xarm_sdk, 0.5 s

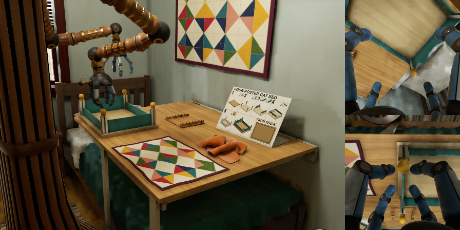R 377 137 211, 12 -2 -99, 82 56 9, 51, tips 0 -35 179, 36 0 179, 0 36 179, -36 0 179. L 644 393 339, 1 0 -100, -93 36 0, 169, tips 0 96 179, 93 0 179, 0 -94 179, -93 0 179. Base. Camera -493 -1335 645, 67 69 -29, 72 -69 2
right.set_servo_cartesian([377.4, 137.3, 210.8, 174.7, 5.0, 124.0])
right.set_gripper_position(223)
right.move_thumb(0.0, -35.3, 178.7)
right.move_index(36.0, 0.0, 179.0)
right.move_middle(-0.3, 35.6, 178.7)
right.move_ring(-36.0, 0.5, 179.2)
left.set_servo_cartesian([644.4, 392.7, 338.5, -179.7, 0.3, -111.0])
left.set_gripper_position(737)
left.move_thumb(0.0, 95.5, 179.1)
left.move_index(93.5, 0.0, 179.2)
left.move_middle(0.0, -93.6, 179.4)
left.move_ring(-93.4, 0.0, 179.2)
base.move(0.0, 0.0, 0.0)

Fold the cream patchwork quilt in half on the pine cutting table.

right.set_servo_cartesian([419.9, 88.2, 227.9, 177.0, 4.0, 137.1])
right.set_gripper_position(224)
right.move_thumb(0.0, -35.3, 178.1)
right.move_index(35.8, 0.0, 179.0)
right.move_middle(-0.4, 35.7, 178.6)
right.move_ring(-35.7, 0.5, 178.5)
left.set_servo_cartesian([588.1, 360.1, 330.0, -180.1, -0.3, -127.8])
left.set_gripper_position(598)
left.move_thumb(0.0, 81.6, 179.1)
left.move_index(72.2, 0.0, 179.1)
left.move_middle(0.0, -73.3, 179.3)
left.move_ring(-72.1, 0.0, 179.1)
